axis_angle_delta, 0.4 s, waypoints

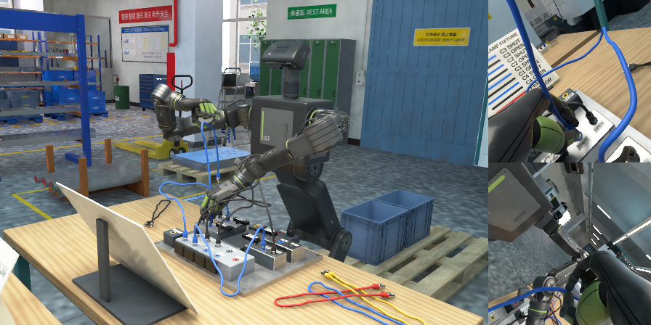R 370 -56 381, -11 60 -79, -46 68 58, 0, tips 18 34 107, 20 50 108, 7 45 63, -10 43 56, -22 42 51. L 439 30 95, 11 -23 -97, -94 30 -17, 4, tips 16 -40 124, 23 -55 125, 6 -62 126, -10 -43 56, -22 -42 51. Base. Camera 1359 1123 612, -68 -70 -23, -72 69 3

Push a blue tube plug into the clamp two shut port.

right position: 0.0 -0.1 0.0; rotation: -0.04 -0.04 1.00 0.5; thumb: 0.1 0.7 -0.4; index: 0.1 -0.8 -0.5; middle: 0.0 0.0 0.0; ring: 0.0 0.0 0.0; little: 0.0 0.0 0.0
left position: 0.0 0.0 -0.3; rotation: -0.95 0.11 -0.28 0.4; gripper: 0.0; thumb: 0.0 -1.4 -0.5; index: 0.0 0.4 -0.2; middle: 0.0 1.0 -0.4; ring: 0.0 0.0 0.0; little: 0.0 0.0 0.0
base: 0.0 0.0 0.0
